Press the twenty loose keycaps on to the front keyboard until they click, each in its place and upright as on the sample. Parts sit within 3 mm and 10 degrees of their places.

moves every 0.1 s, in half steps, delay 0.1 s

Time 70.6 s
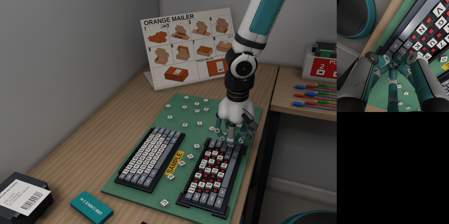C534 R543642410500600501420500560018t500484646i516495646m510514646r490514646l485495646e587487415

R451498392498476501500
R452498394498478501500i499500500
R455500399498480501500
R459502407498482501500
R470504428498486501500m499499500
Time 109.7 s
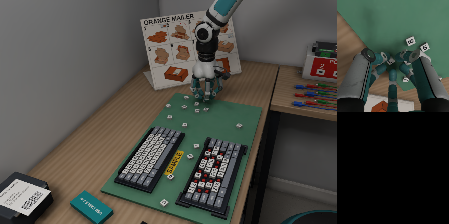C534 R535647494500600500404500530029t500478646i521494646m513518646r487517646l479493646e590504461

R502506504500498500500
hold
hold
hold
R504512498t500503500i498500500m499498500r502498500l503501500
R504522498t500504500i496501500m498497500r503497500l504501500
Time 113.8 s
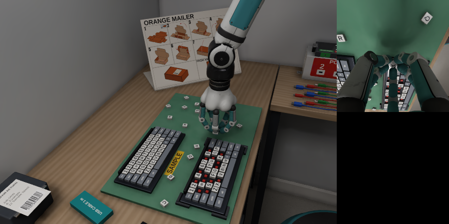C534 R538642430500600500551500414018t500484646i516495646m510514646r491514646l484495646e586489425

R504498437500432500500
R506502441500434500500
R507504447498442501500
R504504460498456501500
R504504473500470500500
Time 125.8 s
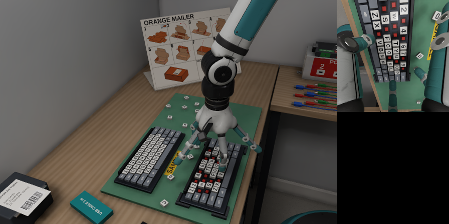C534 R532638401500600500504500600096t500439647i611464631m532544647r469543647l390464632e586489408

R509508491500560500500t500508499m493491498r507491496
R508506494500546500500t500508499m493491494r507490492
R505502497500530500500t500509499m493491490r506491489
R504500498500516500500t500510499m494491488r506492489
Rt500511495m494492491r506492493
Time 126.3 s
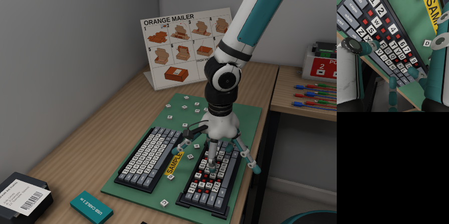C534 R533640400501600500541499591062t500453646i611464631m521529637r480528636l390464632e586490407

Rt500511492m494492495r506492497
Rt500510489m494491498r506491499
Rt500510491m497496500r503496500
Rt500510495m497496500r503496500
Rt500509498
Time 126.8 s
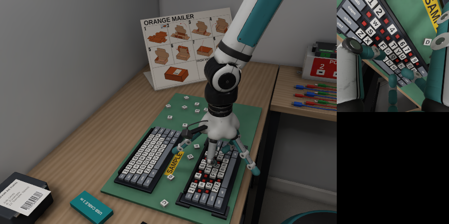C534 R533640400501600500541499591037t500469634i611464631m514520633r486519633l390464632e585490407

Rt500507500
Rt500505500
Rt500503499m499499499r501499499
Rt500506496i499500500m497496497r503496497l499500499
Rt500501500i503499497m500499500r500501500l496499497
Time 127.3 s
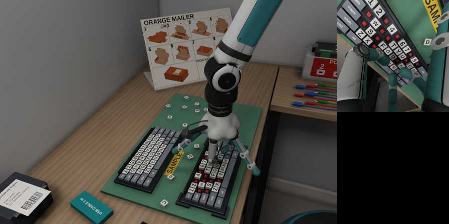C534 R533640400501600500541499591025t500479631i610464632m512516631r489516632l390464632e585490407

hold
Ri504499496l497499497
Ri503499497m500501501r499501501l499500499
hold
hold
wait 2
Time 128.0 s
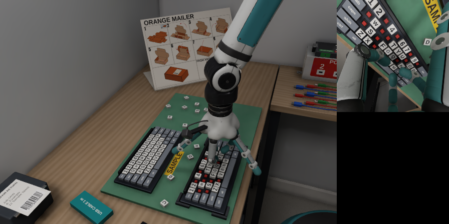C534 R533640400501600500541499591026t500479633i611464631m512517633r488517633l387463629e585490407

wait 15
R503506501
R503520501
R503530501
R503530501
R503522501
R503516501
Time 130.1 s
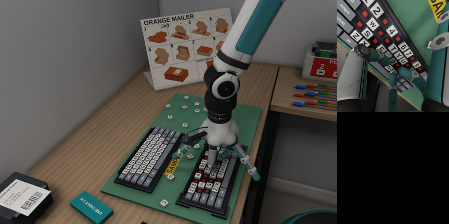C534 R533647400501600500541499591026t500479633i611464631m512517633r488517633l387463629e583496407

R503510501
hold
hold
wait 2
R503500501
R503504501
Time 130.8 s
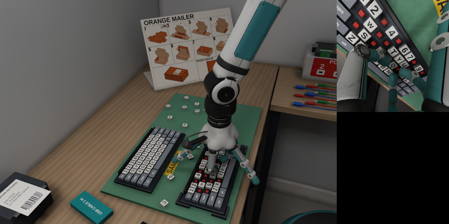C534 R533648400501600500541499591026t500479633i611464631m512517633r488517633l387463629e582497407

R503506501
R503506501
hold
hold
hold
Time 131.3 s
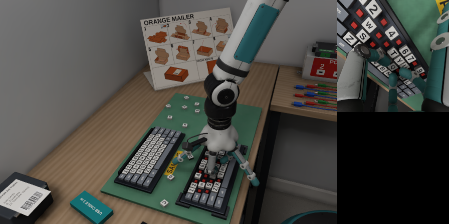C534 R533650400501600500541499591026t500479632i611464631m512517632r488517633l387463629e582498407

Rt500501500m499499500r501498500
Rt500505500m497496500r503496500
Rr503496500
Rt500504500m497496500r503496500
Rt500504500m497496500r503496500
Rt500504500m499498500r501498500
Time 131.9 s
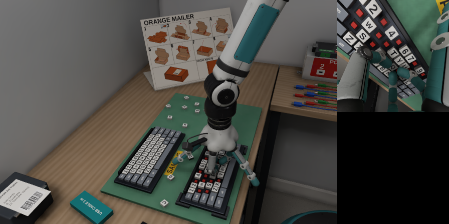C534 R533650400501600500541499591016t500484632i611464631m509513633r491513633l387463629e582498407

R502500499t500504501m500501500r500501500
Rt500501498i501500499m499498498r501498498l501500501
Rt500502497i498500501m498496497r503496497l505502505
Ri495501504l506502505
Ri495502504l506502505
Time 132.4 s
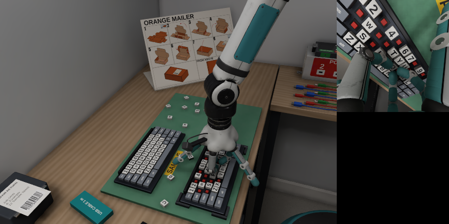C534 R533650400501600500541499591015t500486632i608465633m509513633r491513633l390464631e582498407

Ri497501502l506502505
Ri499500501l506502505
Ri501500499l506502505
hold
Rl501500500
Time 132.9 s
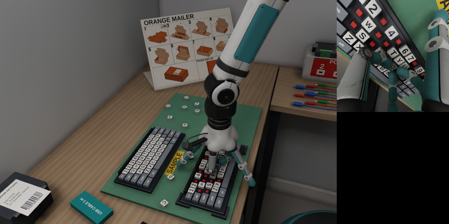C534 R533650400501600500541499591015t500486632i600467640m509512633r491512633l398467639e582498407

hold
R502496499
R502492499
R502486499
R502482499
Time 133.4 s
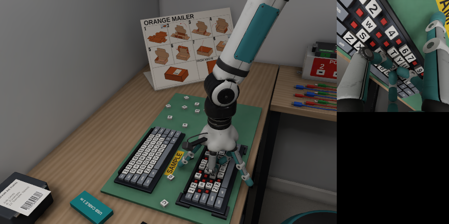C534 R533649400501600500541499591015t500485632i598468641m509512633r491512633l403468642e582497407

R503482501
R503486501
R503492501
R503496501
hold
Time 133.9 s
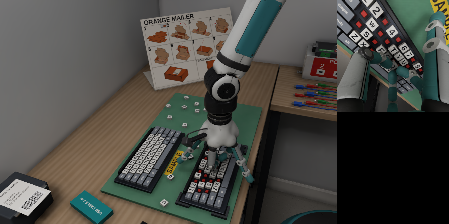C534 R533646400501600500541499591014t500485632i598468641m509512633r491512633l403468642e583495407

hold
R493494486
R478492466
R459492438
R446494417
R450500420
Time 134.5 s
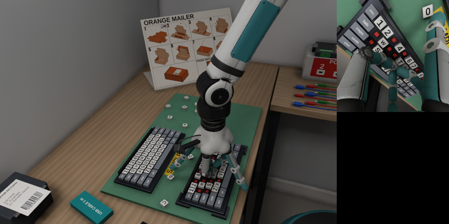C534 R523645385501600501541499591014t500485632i598468641m509512633r491512633l403468642e582499400

R463506440498498501500
R482508469
R495506489
R502508499
R503510501501500502500
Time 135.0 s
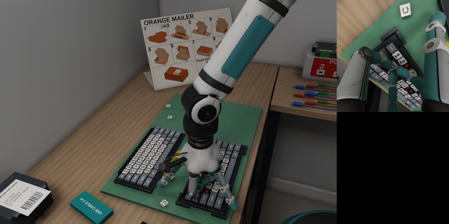C534 R519648379501600500540500592014t500485632i598468641m509512633r491512633l403468642e581506396

R503510501
R503506501
R503502501
Ri504498497m497498499r503498498
hold
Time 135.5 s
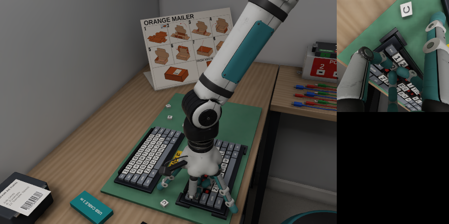C534 R519649379500600500540500592014t500485632i598468641m509512633r491512633l403468642e580507396

hold
Rt500502499i501500499m499499499r501499499l497499498
Rt500499500i499501501m500500499r500499500l499500500
R503496501r500501500
Rm501501500r499501500
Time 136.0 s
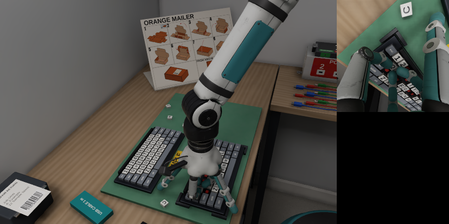C534 R519649379500600500540500592015t500485632i597469642m509512633r491512633l403468642e581507396

Rt500498500
Rt500497500i505498497m502503500r498503500l496498497
Rt500495501i507498495m503504500r497504500l490497493
Ri511496491
Ri508497493l492498493
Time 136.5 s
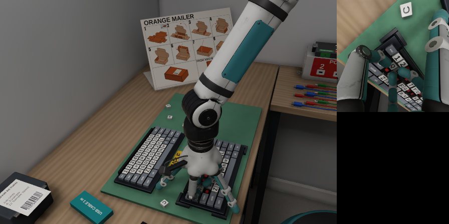C534 R519649379500600500540500592024t500480633i603467637m512516633r488516633l395466636e581507396

Rt500499500i504498496l493498494
R503484501i504499497l494498494
R503458501
R508440503
R516434510i504499497l498499499
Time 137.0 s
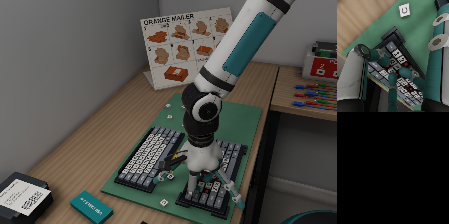C534 R520640379500600500540500592026t500479633i608465634m512517633r488517633l388464630e583501396

R526448516i504499496
R535474520i504498496
R534494518
R525500514i502499498
R515498508
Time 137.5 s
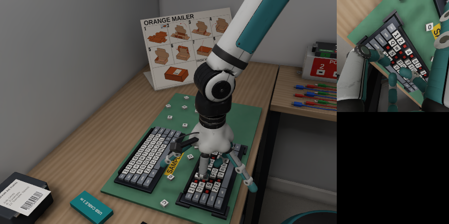C534 R526636383500600500540500592026t500479633i612463630m512517633r488517633l387463629e586492399

hold
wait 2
Rt500497502i499501501m502502502r499502502l501501501
Rt500483511i493503506m510514511r490514511l508503506
Rt500461517i483506513m525534517r475534517l517506513
Rt500447512i477507515m531544512r468544512l522507515
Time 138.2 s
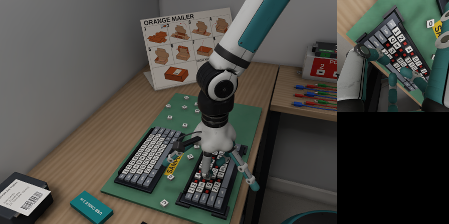C534 R527636384500600500540500592062t500461645i606466635m523531645r477531645l395466635e587491399

Rt500450502i480506512m529541502r470541502l520506512
Ri488504506m518526496r481526496l513504506
Rr491512496
hold
Ri499500500
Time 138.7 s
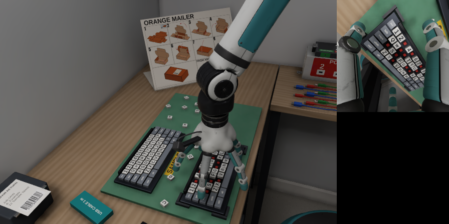C534 R527636384500600500540500592159t500411647i586472647m552572647r448572647l415472647e587491399

Rt500511500i494502500m495492501r505493501l509503501
Rt500532506i474508506m483476506r517477506l528509506
Rt500546505i472509505m483476505r517477505l528509505
Rt500546500i472509503m483476502r517477502l528509502
Rt500536495i472509500m483477499r517477499l527509499
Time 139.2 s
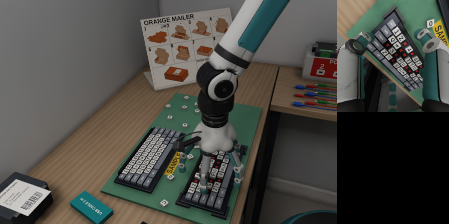C534 R527636384500600500540500592092t500457652i558481652m535548652r465548652l444482652e587491399

Rt500522494i473509497m484478497r517477497l526508497
Rt500509496i475508495m486480496r514480496l523507496
Ri480506495m489484496r512484496l518506496
Ri488504497
hold
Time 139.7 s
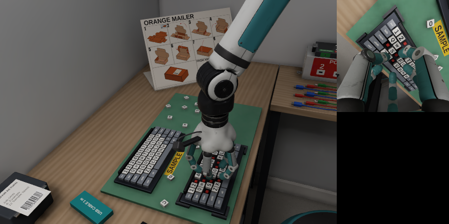C534 R527636384500600500540500592033t500477646i524492647m515520647r485520647l476492647e587491399

hold
Rt500500501
Rl501500500
R502498508t500501500i499500500m498498499r501498499l502501499
R500500522500498500500m499500500r500499500l501500500
R494504546500496500500
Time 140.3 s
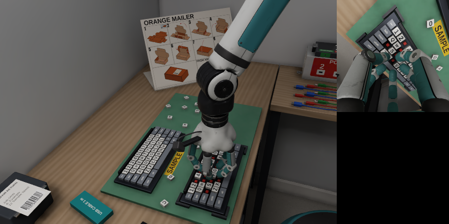C534 R527636386500600500540500592028t500478647i521493646m513517646r487517646l479493646e586491400

R486508574500494500500
R482510601498492501500
R479510621498490501500
R476512629500490500500
R477514631502490499500
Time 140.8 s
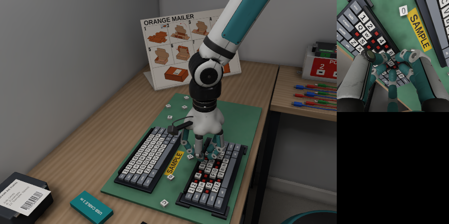C534 R521639413500600499532500595028t500478646i521493646m512518647r487518647l479493647e582495416

R477514631501488502500
R479514630501488502500
R480512623501490502500
R481510608500492500500
R485508584502494499500
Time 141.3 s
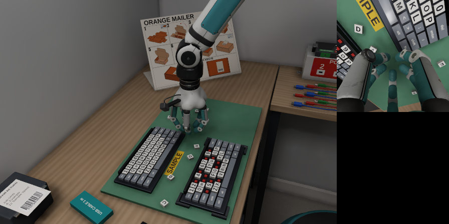C534 R515643444500600499524501597028t500478646i521493646m512518647r487518647l479493647e580503434

R491504556503496501500
R498508530501496502500
R501518511
R503522501
hold
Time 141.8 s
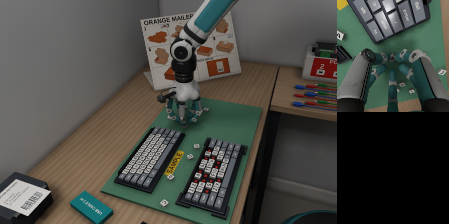C534 R513647454500600500520500598028t500478646i521493646m512518647r487518647l479493647e579509438

hold
hold
R503498501
R503506501500502500500t500503500i497501500m498497500r502497500l503501500
R504518500t500505500i496502500m497496500r503496500l505502500
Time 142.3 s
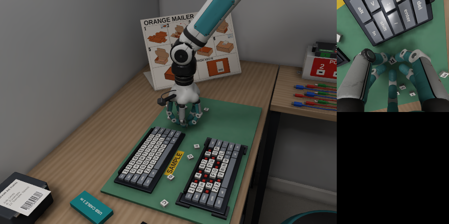C534 R513648454500600500521500598027t500479646i520493646m512517647r487517647l479493647e579510438

R504518498500502500500i496502500m497496500r503496500l505502500
R502508499t500504500i496502500m498496500r503497500l505502500
Rt500501499i498500499m499498499r502498499l502501499
Rt500501500m499498499l503501499
Ri499500500m499498499r501498499
